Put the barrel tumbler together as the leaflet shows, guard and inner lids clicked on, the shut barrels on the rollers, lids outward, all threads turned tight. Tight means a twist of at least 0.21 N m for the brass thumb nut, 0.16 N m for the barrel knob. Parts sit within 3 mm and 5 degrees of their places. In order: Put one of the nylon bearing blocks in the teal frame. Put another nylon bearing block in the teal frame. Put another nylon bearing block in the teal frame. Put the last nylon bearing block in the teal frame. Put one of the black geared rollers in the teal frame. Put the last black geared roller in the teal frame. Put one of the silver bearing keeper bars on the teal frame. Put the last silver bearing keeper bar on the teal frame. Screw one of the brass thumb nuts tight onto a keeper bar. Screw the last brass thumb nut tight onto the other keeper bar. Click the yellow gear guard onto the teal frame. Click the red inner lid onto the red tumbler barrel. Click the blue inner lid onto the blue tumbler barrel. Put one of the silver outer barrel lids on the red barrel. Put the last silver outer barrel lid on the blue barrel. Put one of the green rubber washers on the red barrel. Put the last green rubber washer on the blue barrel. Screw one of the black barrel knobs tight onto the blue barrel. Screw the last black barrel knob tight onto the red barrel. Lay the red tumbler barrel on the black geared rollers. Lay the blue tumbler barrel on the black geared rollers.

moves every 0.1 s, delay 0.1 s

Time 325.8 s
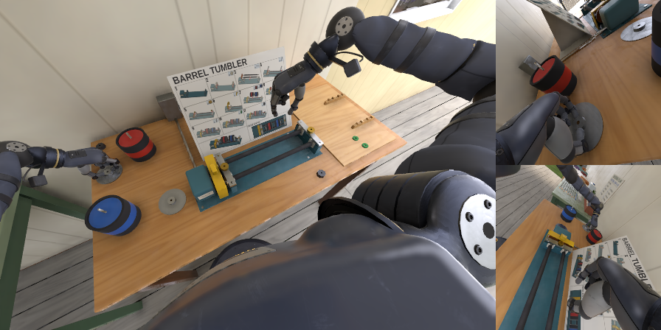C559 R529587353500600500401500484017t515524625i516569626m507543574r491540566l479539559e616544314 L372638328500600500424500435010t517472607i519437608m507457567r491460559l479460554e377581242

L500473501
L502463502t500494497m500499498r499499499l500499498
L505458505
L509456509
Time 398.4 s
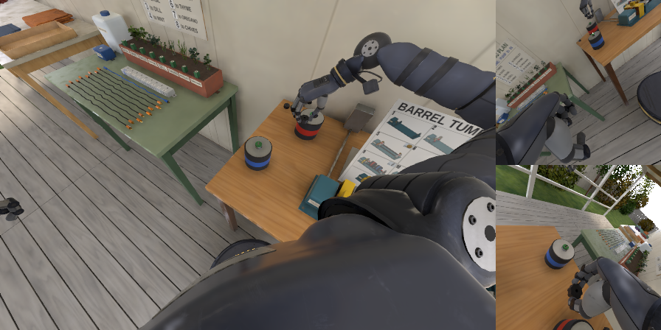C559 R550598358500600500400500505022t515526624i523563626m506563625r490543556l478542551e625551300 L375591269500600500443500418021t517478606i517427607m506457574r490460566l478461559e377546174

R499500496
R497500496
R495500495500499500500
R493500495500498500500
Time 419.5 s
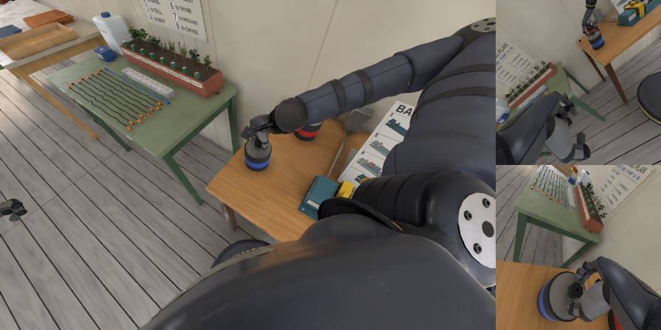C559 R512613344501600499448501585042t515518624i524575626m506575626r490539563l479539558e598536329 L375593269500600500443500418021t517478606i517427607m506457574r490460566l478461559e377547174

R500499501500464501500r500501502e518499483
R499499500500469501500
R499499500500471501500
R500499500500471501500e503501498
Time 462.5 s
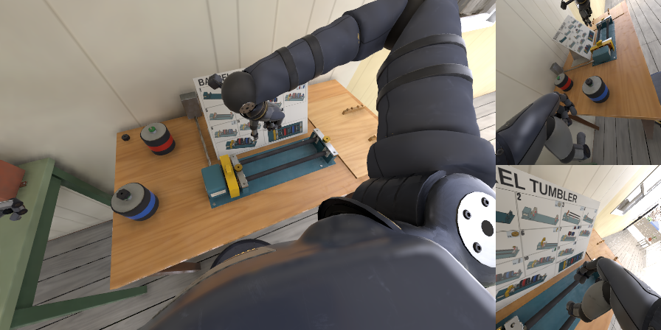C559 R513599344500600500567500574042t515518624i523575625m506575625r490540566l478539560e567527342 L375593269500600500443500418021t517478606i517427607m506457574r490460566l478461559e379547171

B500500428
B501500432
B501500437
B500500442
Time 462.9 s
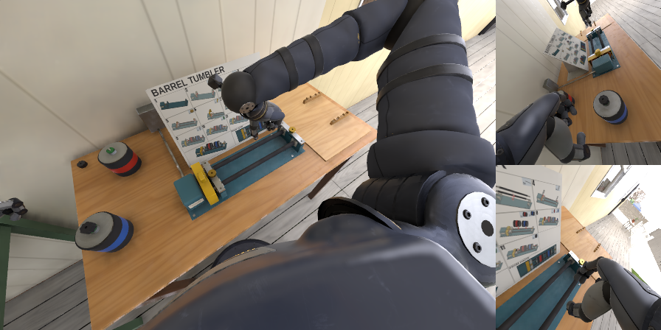C559 R513599344500600500567500574042t515518624i523575625m506575625r490540566l478539560e568527341 L375593269500600500443500418021t517478606i517427607m506457574r490460566l478461559e378547172

B499500447
R500499499 B500500452
B500500459
B500500466
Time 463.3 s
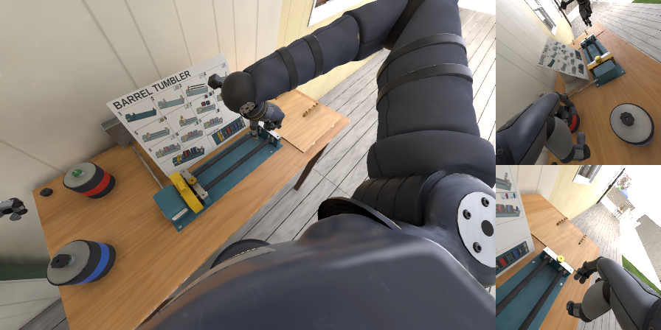C559 R513599344500600500567500574042t515518624i523575625m506575625r490540566l478539560e568527341 L375592269500600500443500418021t517478606i517427607m506457574r490460566l478461559e378547173

R499500500 B500500472
R499500500 L499500499 B500500479
B500500486
R499500500 L500500498 B500500494
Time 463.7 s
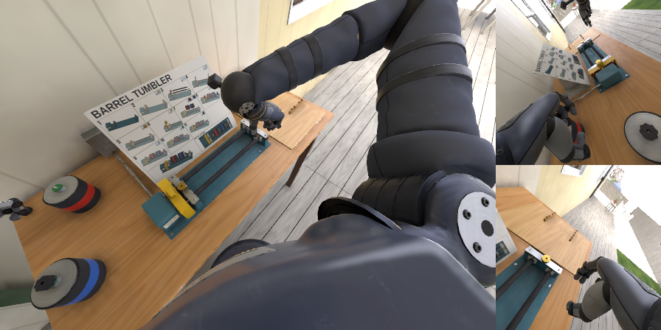C559 R513599344500600500567500574042t515518624i523575625m506575625r490540566l478539560e570527340 L375593269500600500443500418021t517478606i517427607m506457574r490460566l478461559e377547174

hold
hold
hold
hold
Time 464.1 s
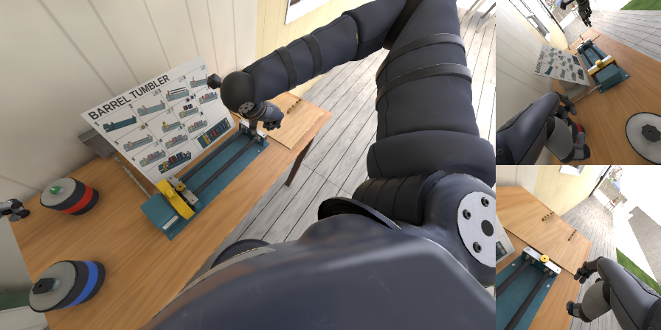C559 R513599344500600500567500574042t515518624i523575625m506575625r490540566l478539560e570527340 L375593269500600500443500418021t517478606i517427607m506457574r490460566l478461559e377547174

hold
Lt500501503i499498504m500500502
Lt501507511i500490513m499498516
Lt501518517i503478517m498483537
Lt500528513i503473511m499451545
Lt498526505i505480503m501442532
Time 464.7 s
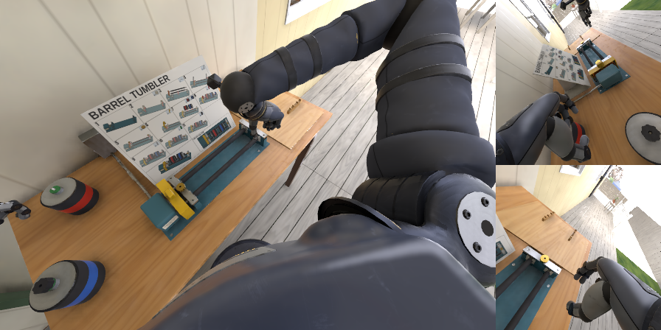C559 R513599344500600500567500574042t515518624i523575625m506575625r490540566l478539560e570527340 L375593269500600500443500418037t518486618i517415621m505454594r490460566l478461559e377547174

Lt499515500i505491500m502460512
Lt498505500i504497500m501480501
Lt499502500
Lm500495500
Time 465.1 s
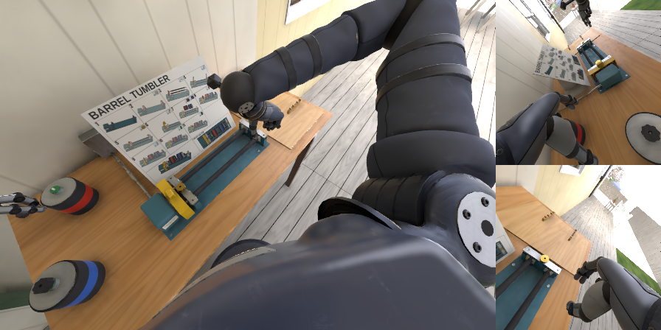C559 R513599344500600500567500574042t515518624i523575625m506575625r490540566l478539560e570527340 L375593269500600500443500418096t516511623i523394624m506398626r490460566l478461559e377547174

L500500500t500498501i500502501m500501500
L491504503500490500500t500489501i500510501m500511500
L477511508500477500500i500512501
L469515511500470500500t500487501i500511500m500511500
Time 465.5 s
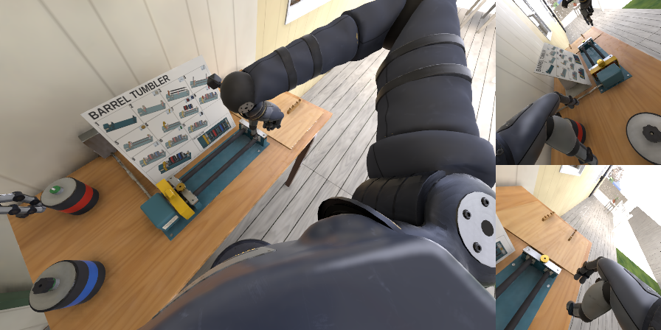C559 R513599344500600500567500574042t515518624i523575625m506575625r490540566l478539560e570527340 L373593269500600500448500414096t515509624i523399626m506398626r490460566l478461559e377547174

L468516511500469500500i500509500m500512500
L468515511500469500500i500510500m500512500
L468515512500468501500t499498498i500510500m500512500
L468516512500468501500t499493499i500509500m500511500
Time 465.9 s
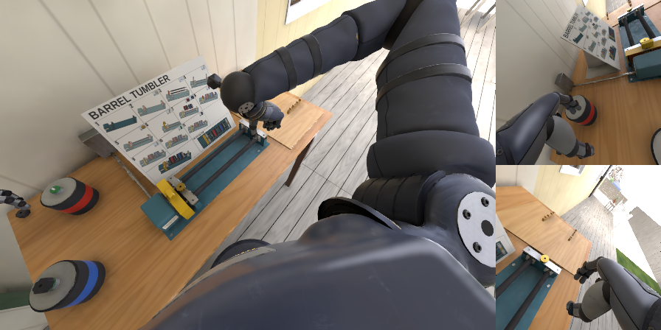C559 R513599344500600500567500574042t515518624i523575625m506575625r490540566l478539560e570527340 L360600274501600500491500400067t516496625i523414626m506414626r490460566l478461559e377546175

L469516512500468501500t500491500i500504500m500505500
L468516512500468501500t500489500i500505500m500504500
L468516512501468501500t500498500i500503499m500503499
L468516512501468501500m500501500
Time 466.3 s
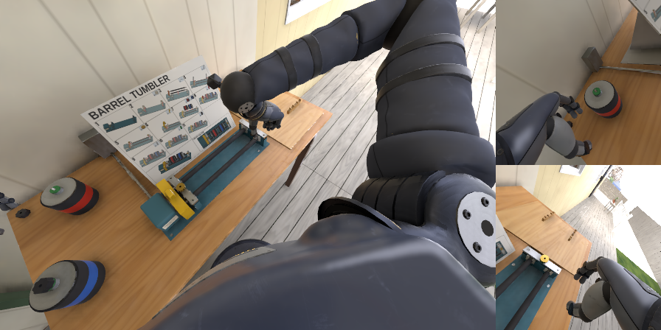C559 R513599344500600500567500574042t515518624i523575625m506575625r490540566l478539560e570527340 L346607279501600499539499408049t515487625i523422626m506423626r490460566l478461559e374548180

L468517512500468501500t500500499i500501500m500501500
L468517512500468501500t501491499i500504500m500503499r500500499
L468518512500467501500t500495500i501500500m501500500r499500500
L468519512499467501500t500495500i500502500m500501500r500500499e492515537
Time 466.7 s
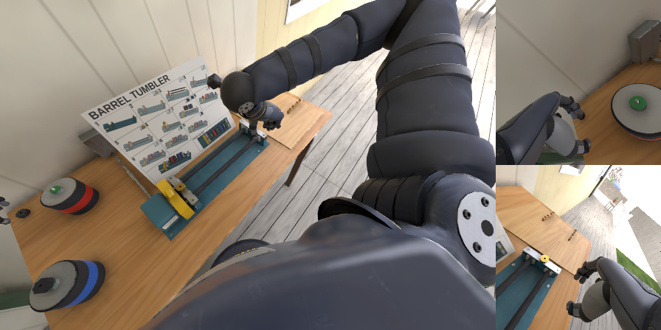C559 R513599344500600500567500574042t515518624i523575625m506575625r490540566l478539560e570527340 L332614284501600500577500436043t515484624i523426625m506426625r490460566l478461559e370554191

L468520512499468501500t500501500i500498500m500498500r500500501e493515541
L468521512500468501500t500501500m500499500
L469523512500468501500
L477519509499476501500
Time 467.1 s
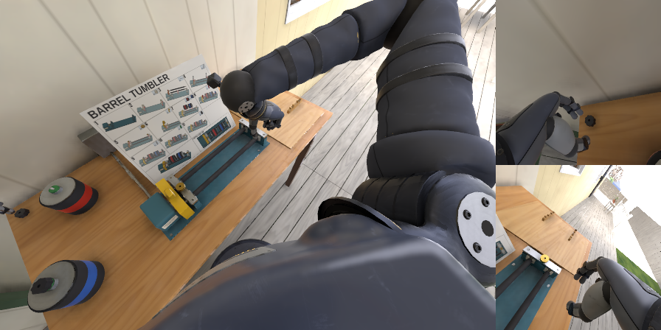C559 R513598344500600500567500574042t515518624i523575625m506575625r490540566l478539560e570527340 L318623289501600500598499479041t515481624i524425625m506425625r490460566l478461559e367560208

L488513505499487501500
L496507501500495501500
hold
hold
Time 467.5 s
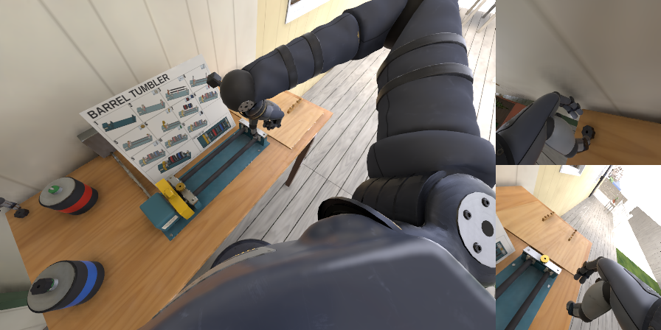C559 R513598344500600500567500574042t515518624i523575625m506575625r490540566l478539560e570527340 L311629292500600500600500503041t515482624i524425625m506425625r490460566l478461559e368565219

L499500500
hold
hold
L501500500
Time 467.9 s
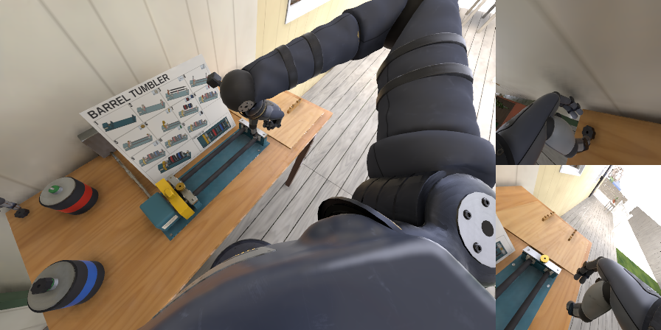C559 R513598344500600500567500574042t515518624i523575625m506575625r490540566l478539560e570527340 L311629292500600500600500503041t515482624i524425625m506425625r490460566l478461559e368565219

hold
hold
L501500500
hold
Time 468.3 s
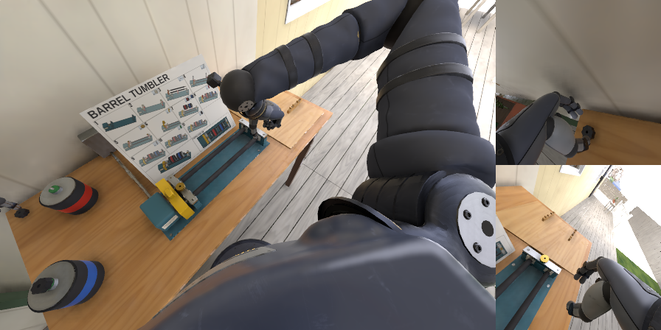C559 R513598344500600500567500574042t515518624i523575625m506575625r490540566l478539560e570527340 L311629292500600500600500503041t515482624i524425625m506425625r490460566l478461559e368565219

hold
L502512497500499500500
L504523494
L503522495
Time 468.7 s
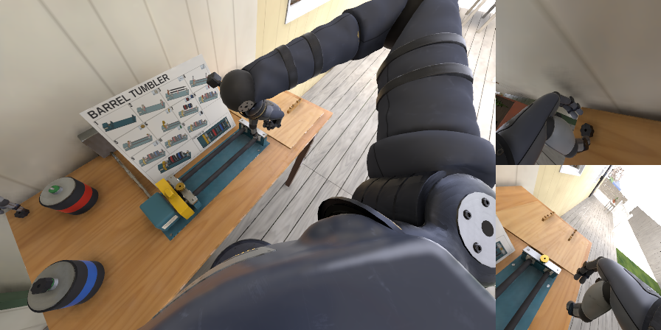C559 R513598344500600500567500574042t515518624i523575625m506575625r490540566l478539560e570527340 L312633291500600500600500504041t515482624i524425625m506425625r490460566l478461559e368565219

L501514498
L501507500
L501503500
hold
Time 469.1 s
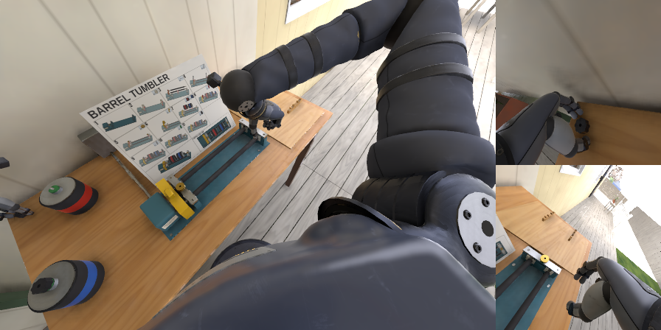C559 R513598344500600500567500574042t515518624i523575625m506575625r490540566l478539560e570527340 L313638290500600500600500504041t515482624i524425625m506425625r490460566l478461559e368568219

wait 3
Lt500495500i500505500m500505500
hold
Lm500505500
Lt500496500i500505500m500505500
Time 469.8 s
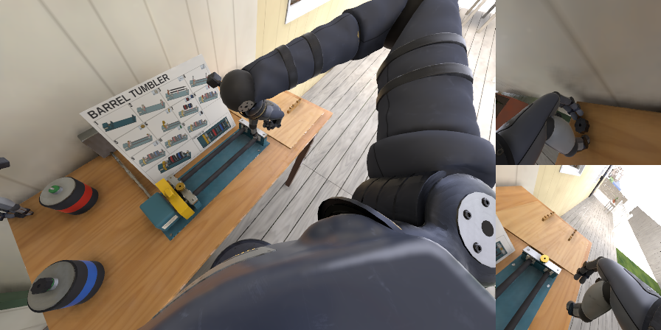C559 R513598344500600500567500574042t515518624i523575625m506575625r490540566l478539560e570527340 L313638290500600500600500504035t515479624i524428625m506429625r490460566l478461559e368568219

Lm500505500
Lt500496500i500505500m500505500
Lt500496500i500505500m500505500
Lt500496500i500505500m500505500
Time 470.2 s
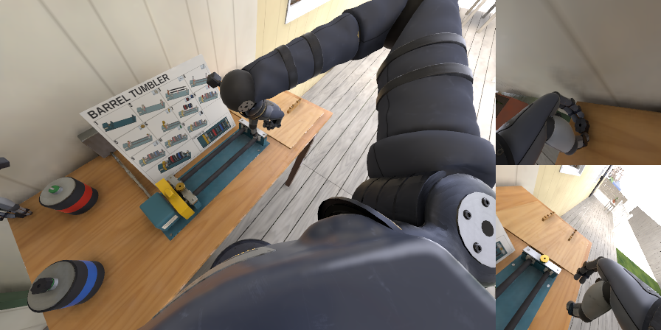C559 R513598344500600500567500574042t515518624i523575625m506575625r490540566l478539560e570527340 L313638290500600500600500504027t515476624i524433625m506434625r490460566l478461559e368568219

Lt500497499i500501499m500501499
Lt501490497i499503498m500503498r500500498l501499499
Lt501483496i499506498m499506497r500500497l501500497
Lt501483495i499508498m499507497r500500497l501500497
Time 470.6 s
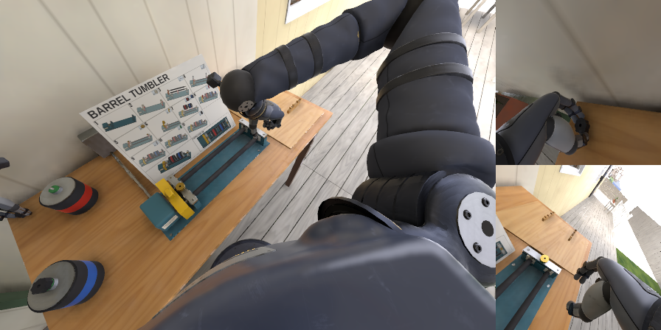C559 R513598344500600500567500574042t515518624i523575625m506575625r490540566l478539560e570527340 L313638290500600500600500504024t515474624i524435625m507436625r490460565l479461559e368568219

Lt501484496r500500497l501500497
Li499509498m500508497r500500497
Lr500500497l500500498
Lr500500497l500500498
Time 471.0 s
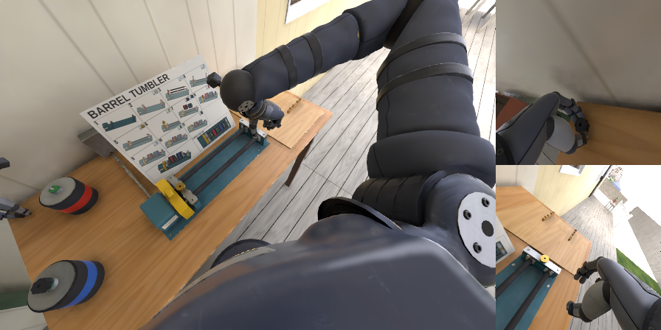C559 R513598344500600500567500574042t515518624i523575625m506575625r490540566l478539560e570527340 L312638290500600500600500504022t515473624i524435625m506436625r490460561l479461555e368568219

hold
Lr500499497l500499498
hold
L499501501
Lr500499499l500499499
